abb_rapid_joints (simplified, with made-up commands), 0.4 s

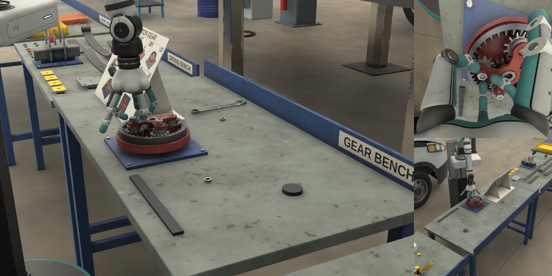R joints 1 41 126 -1 12 7, 452 -10 91, 1 0 -100, 99 -12 1, 30, tips 0 -23 132, 102 -33 138, 13 18 132, -14 19 132, -108 -35 134. Torso joints 864. Base. Camera 903 -1338 584, -17 91 -37, 98 18 -2
MoveAbsJ [1.4,41.5,126.0,-1.0,12.1,6.5], v10, fine, tool0;
g_MoveTo 29.5;
Set_thumb [0.0,-22.6,132.1];
Set_index [102.2,-32.8,137.8];
Set_middle [13.2,17.8,132.0];
Set_ring [-13.5,19.2,132.1];
Set_little [-107.6,-34.9,134.1];
Set_torso [863.9];
Set_base [0.0,0.0,0.0];

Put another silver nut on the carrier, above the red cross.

MoveAbsJ [2.4,37.3,125.8,-0.9,16.6,6.9], v100, fine, tool0;
g_MoveTo 30.8;
Set_thumb [0.0,-23.8,132.1];
Set_index [112.2,-36.5,128.9];
Set_middle [13.4,18.2,132.0];
Set_ring [-14.1,19.1,132.0];
Set_little [-112.6,-36.8,129.2];
Set_base [0.2,-0.1,0.0];
